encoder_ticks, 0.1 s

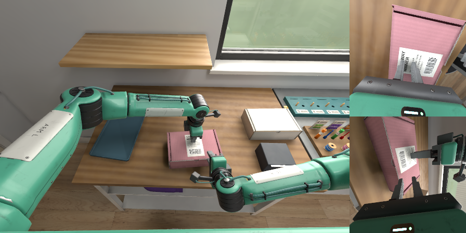R joints 54 44 -109 131 -17 -87 12, 452 -149 117, 84 5 -54, 54 4 84, 23. L joints 76 3 -102 76 78 -75 -10, 564 -91 89, 0 0 -100, -100 -7 0, 18. Torso joints 726. Base. Head -1 49. Camera 133 -2 734, 66 -1 -75, -1 -100 0
2662,2554,804,3544,1849,1063,2185,23,2908,2082,888,2917,2936,1200,1940,18,726,0,0,2048,2040,2602

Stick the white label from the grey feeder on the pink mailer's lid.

2750,2675,828,3592,2062,1177,2122,30,2922,2093,893,2964,2938,1186,1971,18,726,0,0,2048,2041,2602
